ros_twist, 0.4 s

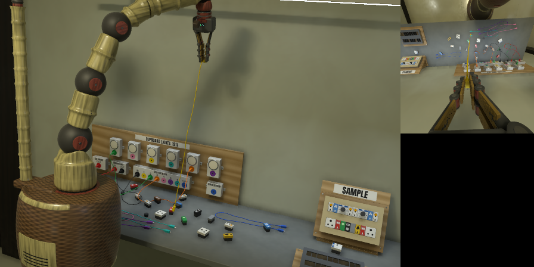R 540 -316 837, 24 0 -97, 1 100 1, 11. Base. Camera -1093 -902 968, 91 32 -27, 35 -93 8

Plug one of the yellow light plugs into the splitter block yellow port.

twist: {linear: {x: 0.000, y: 0.000, z: 0.000}, angular: {x: 0.00, y: 0.00, z: 0.00}}
gripper: {position: 0.000}
cmd_vel: {linear: {x: 0.000, y: 0.000}, angular: {z: 0.000}}
